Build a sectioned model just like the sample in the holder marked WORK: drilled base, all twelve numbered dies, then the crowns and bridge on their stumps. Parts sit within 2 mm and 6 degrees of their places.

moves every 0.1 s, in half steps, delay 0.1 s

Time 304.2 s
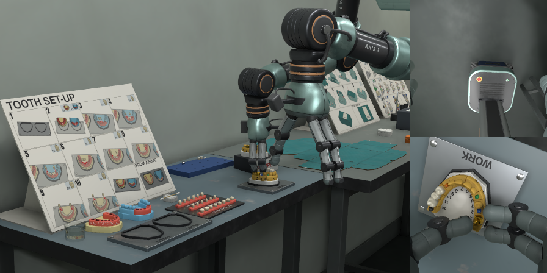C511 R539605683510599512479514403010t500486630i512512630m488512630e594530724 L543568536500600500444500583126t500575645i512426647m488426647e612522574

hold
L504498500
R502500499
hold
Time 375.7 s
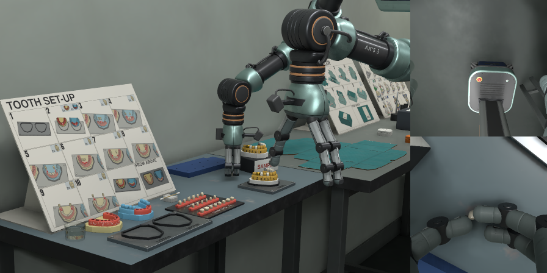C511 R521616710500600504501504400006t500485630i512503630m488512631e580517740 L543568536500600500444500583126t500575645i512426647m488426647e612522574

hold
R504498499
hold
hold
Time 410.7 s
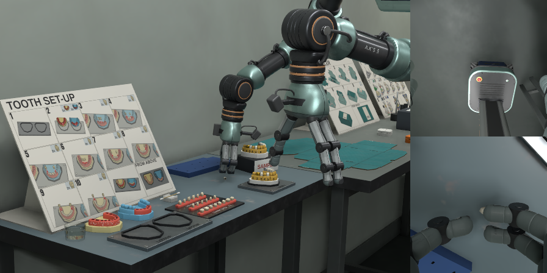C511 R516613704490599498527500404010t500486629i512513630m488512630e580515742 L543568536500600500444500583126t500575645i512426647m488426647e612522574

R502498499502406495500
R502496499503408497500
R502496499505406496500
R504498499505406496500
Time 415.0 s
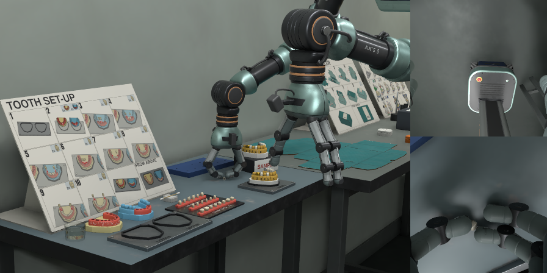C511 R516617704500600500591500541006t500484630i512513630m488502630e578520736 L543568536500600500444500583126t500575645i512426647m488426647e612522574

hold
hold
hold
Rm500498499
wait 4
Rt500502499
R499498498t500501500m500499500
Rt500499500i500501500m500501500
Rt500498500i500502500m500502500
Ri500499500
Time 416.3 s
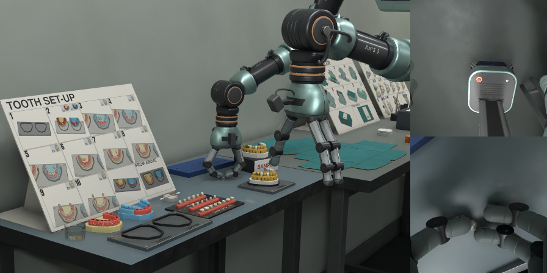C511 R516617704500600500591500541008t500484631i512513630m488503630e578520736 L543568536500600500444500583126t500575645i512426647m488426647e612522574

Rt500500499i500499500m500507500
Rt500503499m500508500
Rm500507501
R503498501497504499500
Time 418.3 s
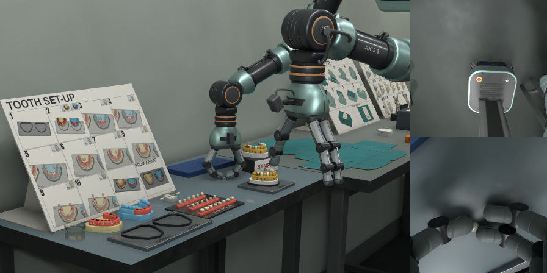C511 R516617704502600496593500536005t500486630i512512630m488504631e577519737 L543568536500600500444500583126t500575645i512426647m488426647e612522574

hold
Rm500497498
hold
Rm500496498
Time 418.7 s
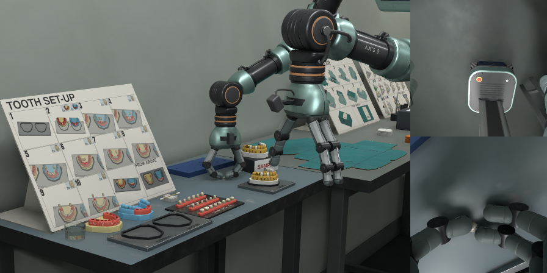C511 R516617704502600496593500536006t500485630i512512630m488503630e577519737 L543568536500600500444500583126t500575645i512426647m488426647e612522574

hold
hold
hold
hold
hold
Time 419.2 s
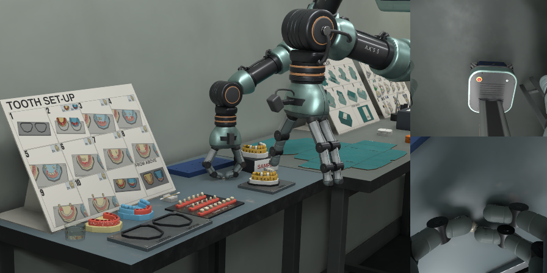C511 R516617704502600496593500536006t500485630i512512630m488503630e577519737 L543568536500600500444500583126t500575645i512426647m488426647e612522574

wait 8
R503496501
R501492502
R500482500
R502472499
R502458499
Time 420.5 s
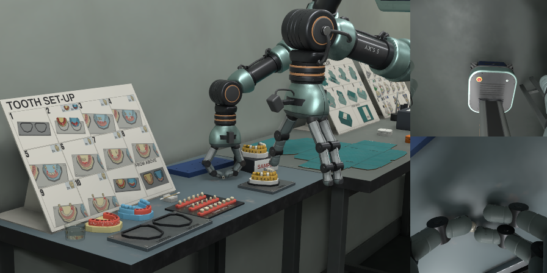C511 R516615704502600496593500536006t500485630i512512630m488503630e577517739 L543568536500600500444500583126t500575645i512426647m488426647e612522574

R504450500
R504454499
R503464501
R496474512505500502500
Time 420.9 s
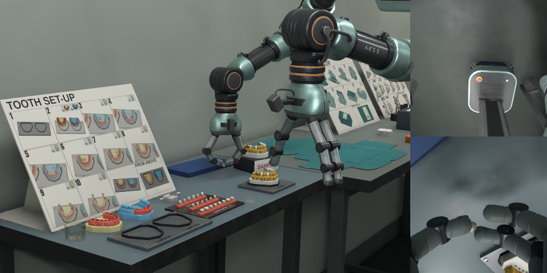C511 R516606704501600496593500536006t500485630i512512630m488503630e574509745 L543568536500600500444500583126t500575645i512426647m488426647e612522574

R488482526512502504500
R484488538521502505500
R481492548526502507500
R481498556533504507500
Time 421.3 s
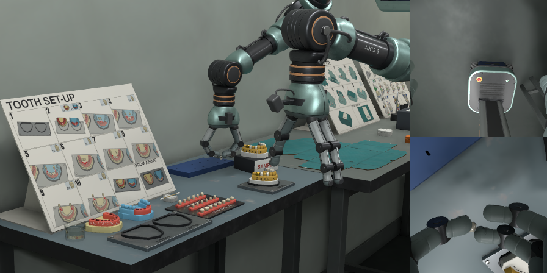C511 R513603711499600507594499535006t500485631i512512630m488503630e572507746 L543568536500600500444500583126t500575645i512426647m488426647e612522574

R481502565540506509500
R483506568548506508500
R487506569556506507500
R494502558560506505500
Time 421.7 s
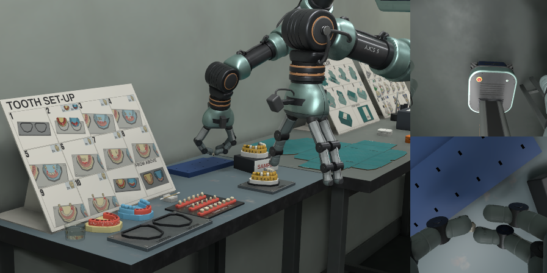C511 R508604726495593536595494530006t500485631i512512630m488502629e574516739 L543568536500600500444500583126t500575645i512426647m488426647e612522574

R500498547563506504500
R505492526562504505500
R507488508559502504500
R507486491552500502500
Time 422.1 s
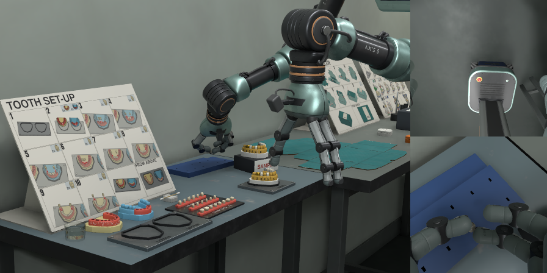C511 R508603735494569572596485522005t500485631i512512630m488502629e576529721 L543568536500600500444500583126t500575645i512426647m488426647e612522574

R505488479546498502500
R503494473537496503500
R503500473531496503500
R502506476525498504500
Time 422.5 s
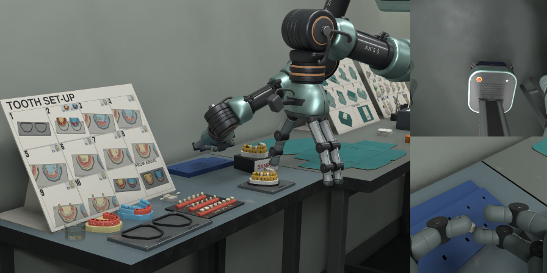C511 R508601732493544590596480518005t500485631i512512630m488501629e575535705 L543568536500600500444500583126t500575645i512426647m488426647e612522574

R500512478518498502500
R501520485509498501500
R502528495
R504530499
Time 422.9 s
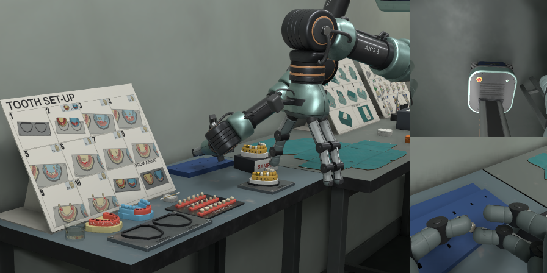C511 R508605728491533594596479516005t500485631i512512630m488501629e571536695 L543568536500600500444500583126t500575645i512426647m488426647e612522574

R503524501
R502512499
hold
hold
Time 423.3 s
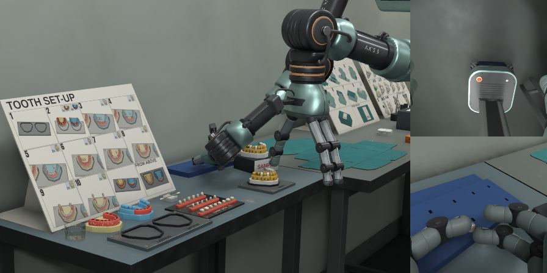C511 R508609728491533594596479517005t500485631i512512630m488501629e569535692 L543568536500600500444500583126t500575645i512426647m488426647e612522574

hold
R503498501
hold
R502502499
R504506499
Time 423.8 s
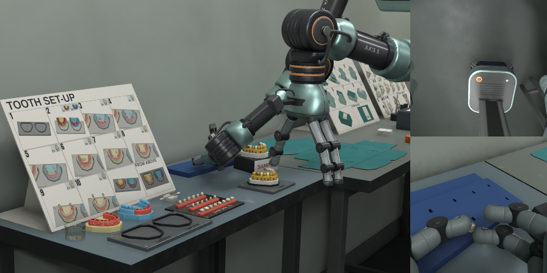C511 R508609728491534594596479517005t500484631i512512630m488501629e568535692 L543568536500600500444500583126t500575645i512426647m488426647e612522574

R506508498
R504508499
hold
hold
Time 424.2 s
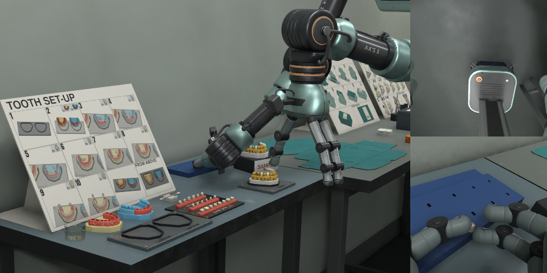C511 R508611728491533594596479517005t500485631i512512630m488501628e567535690 L543568536500600500444500583126t500575645i512426647m488426647e612522574

hold
R500498500
R500500500t500501500m500499500
R500500500t500499500i500501500m500501500
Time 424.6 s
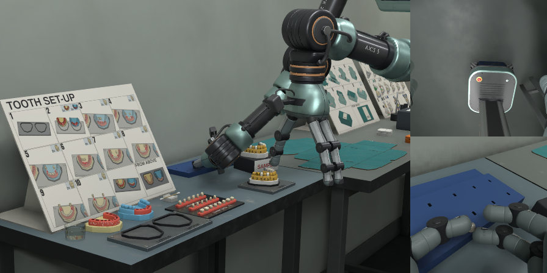C511 R508611728491534594596479517005t500485631i512512630m488501628e566535690 L543568536500600500444500583126t500575645i512426647m488426647e612522574

Rt500497500i500502500m500502500
Ri500501500m500502500
Rt500498500i500499500
Rm500497500
Rm500497500
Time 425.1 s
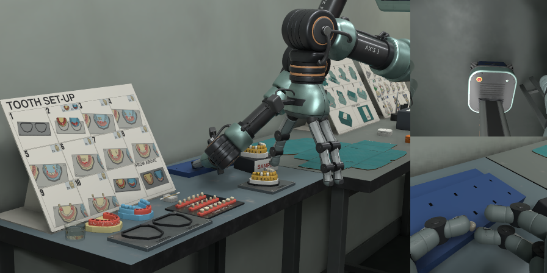C511 R508611728491534594596480517007t500483630i512513630m488502629e566535690 L543568536500600500444500583126t500575645i512426647m488426647e612522574

hold
Rm500497500
hold
hold
Rm500497500
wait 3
R499496503
R499492503
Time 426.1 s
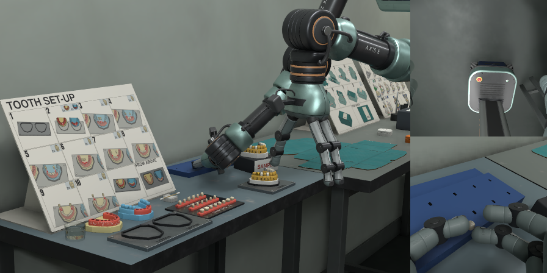C511 R508611727491534594596479517007t500482631i512512630m488500630e567535690 L543568535500600500444500583126t500575645i512426647m488426647e612522574

R499484503
R501478502m500497500
R504472500
R504470500m500497500
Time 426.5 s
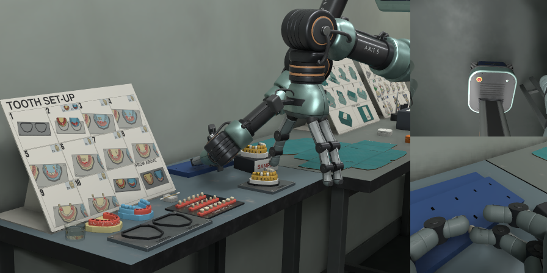C511 R507608728491534594596479517006t500482631i512512630m488498629e570536694 L543568536500600500444500583126t500575645i512426647m488426647e612522574

R504474500
R503478501501500502500m500497500
R504478509496504508500
R503476518490508514500
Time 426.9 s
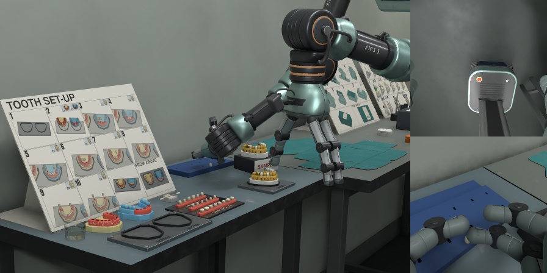C511 R508603728491534594597480517004t500482631i512512630m488495630e573536698 L543568536500600500444500583126t500575645i512426647m488426647e612522574

R507476525486512520500m500499501
R509478529484516525500
R507482531482520530500m500500501
R506486532480522533500m500500502
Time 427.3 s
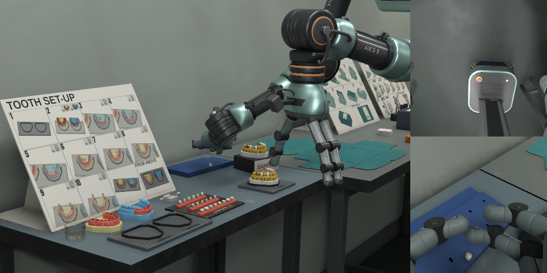C511 R509599733494543590600498508004t500482631i512512630m488494631e576534710 L543568536500600500444500583126t500575645i512426647m488426647e612522574

R506490534476528539500m500501502
R505494537472534545500
R504498535467542549500m500501502
R504498533465548554500m500501502
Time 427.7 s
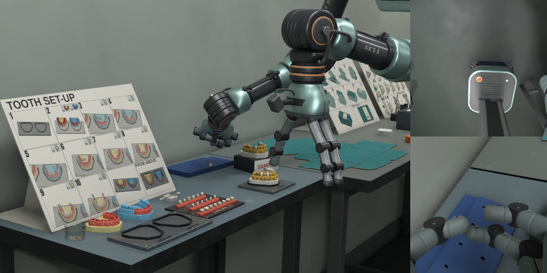C511 R510598740498558582595527484004t500482631i512512630m488494632e576527724 L543568536500600500444500583126t500575645i512426647m488426647e612522574

R500498528463556556500m500501502
R497498520462562557500m500501502
R495498508458568554500m500501502
R496496500458574552500m500502502
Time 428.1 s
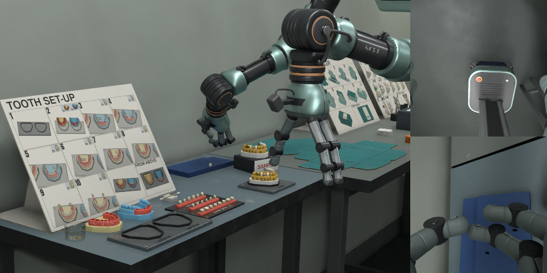C511 R509599745500577564563550440005t500482631i512512630m488496635e572515740 L543568536500600500444500583126t500575645i512426647m488426647e612522574

R494494489458578548500m500502502
R493492481460578543500
R493492475461574534500m500501502
R493492469464572529500m500501502
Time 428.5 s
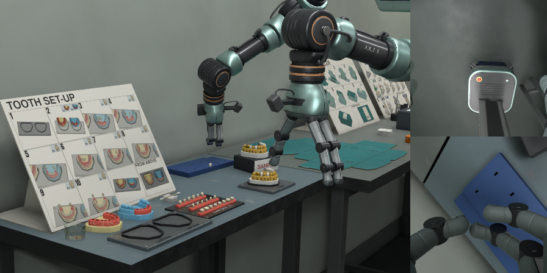C511 R507599742500592538502538408006t500482631i512512630m488498637e567500750 L543568536500600500444500583126t500575645i512426647m488426647e612522574

R494496468467566521500m500501502
R496500467471562515500m500502502
R498504471476554509500
R500508472477546507500m500502502
